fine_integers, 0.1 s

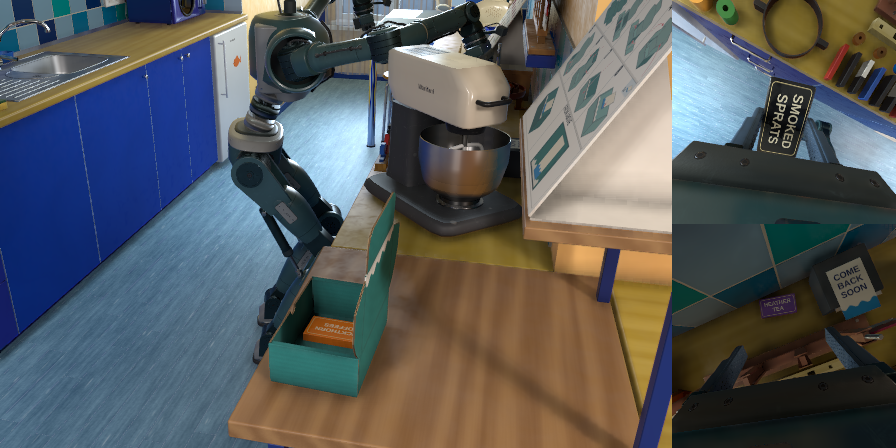R 605 -280 189, 40 -19 -90, -43 -90 0, 110. L 310 215 199, 27 -1 -96, -2 -100 0, 56. Base. Camera 83 -2200 658, 4 90 -42, 100 -4 1
60481,-28021,18927,28940,-6535,6682,10963,30975,21549,19933,31085,-241,4276,5556,0,0,0

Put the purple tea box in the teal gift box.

61181,-28115,18526,28943,-6537,6700,10963,30969,21548,19966,31088,-239,4283,4971,5,-18,-1
